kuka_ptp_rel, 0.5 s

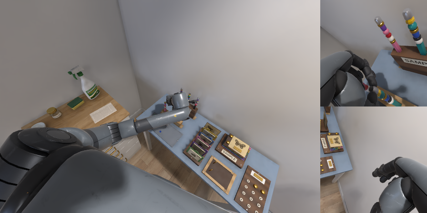R joints 62 138 -79 68 -43 86 112, 254 -682 1361, -26 -12 -96, 93 24 -28, 96, tips 17 -13 122, 29 106 123, 6 107 125, -18 107 121. L joints 25 21 -47 95 -5 -93 85, 571 116 957, -1 1 -100, -82 -58 0, 1, tips 16 -33 106, 25 -57 108, 6 -44 72, -13 -40 64. Torso joints 812. Base. Head 22 53. Camera 119 27 1558, 56 23 -80, 37 -93 0

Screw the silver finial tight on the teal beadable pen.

R: PTP_REL {A1 -0.03, A2 -0.29, A3 -0.17, A4 -0.15, A5 0.01, A6 -0.17, A7 -0.03}
L: PTP_REL {A1 -0.46, A2 16.95, A3 -1.84, A4 8.99, A5 20.33, A6 28.54, A7 -35.51}
L: GRIP(0.0)
L: SET_thumb({thumb_x 0.4, thumb_y -1.4, thumb_z -0.6})
L: SET_index({index_x 0.0, index_y 2.5, index_z -0.6})
L: SET_middle({middle_x 0.0, middle_y -0.1, middle_z -4.8})
L: SET_ring({ring_x -0.1, ring_y -0.1, ring_z -4.7})
SET_torso({t1 1.1})
